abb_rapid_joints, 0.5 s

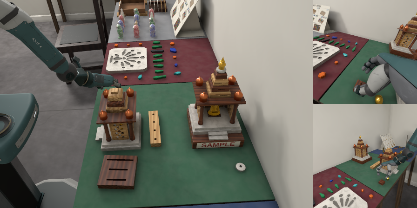R joints -34 15 142 -24 45, 422 288 72, 1 52 -85, 100 -1 0, 49, tips 15 15 124, 23 79 126, 6 79 125. Torso joints 574. Base. Camera 646 -626 766, -1 75 -66, 100 -2 -4
MoveAbsJ [-34.2,15.5,141.7,-24.3,45.3], vmax, fine, tool0;
g_MoveTo 49.1;
Set_thumb [14.9,14.9,124.3];
Set_index [23.4,78.8,125.8];
Set_middle [6.4,79.2,125.2];
Set_torso [573.8];
Set_base [0.0,0.0,0.0];

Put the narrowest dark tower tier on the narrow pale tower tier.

MoveAbsJ [-34.3,18.7,141.6,-27.5,45.2], vmax, fine, tool0;
Set_thumb [15.0,14.5,124.3];
Set_middle [6.3,78.5,125.3];
